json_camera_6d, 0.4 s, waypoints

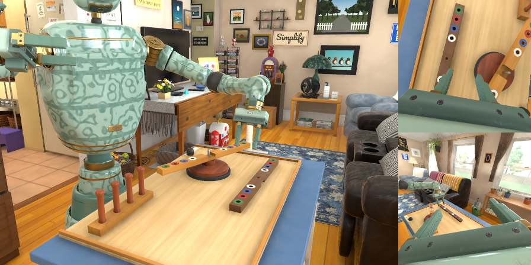R -289 -173 672, 98 2 22, 22 -8 -97, 110. L 161 41 1067, -21 97 -12, -89 -14 43, 52. Base. Camera 1230, 1 -96 -27
{"right": {"position": [-0.289, -0.173, 0.672], "rotation": [0.003, -0.997, 0.078, 0.219, -0.076, -0.973], "gripper": 0.110}, "left": {"position": [0.161, 0.041, 1.067], "rotation": [-0.401, -0.196, -0.895, -0.892, -0.140, 0.430], "gripper": 0.052}, "base": [0.000, 0.000, 0.000]}

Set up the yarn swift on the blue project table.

{"right": {"position": [-0.289, -0.173, 0.672], "rotation": [0.002, -0.997, 0.079, 0.219, -0.076, -0.973], "gripper": 0.110}, "left": {"position": [0.216, 0.103, 1.053], "rotation": [-0.431, -0.109, -0.896, -0.887, -0.134, 0.443], "gripper": 0.052}, "base": [0.000, 0.000, 0.000]}
